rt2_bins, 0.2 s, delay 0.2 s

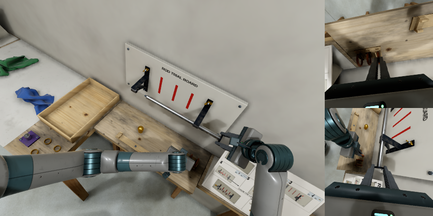R 706 -188 319, 43 45 -78, 86 5 50, 33. L 680 -86 60, 57 1 -82, -3 100 -1, 8. Base. Camera 231 -115 951, 56 25 -79, 56 -82 14

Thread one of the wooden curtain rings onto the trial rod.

0 128 128 128 128 128 128 209 118 144 150 128 123 129 255 128 128 128
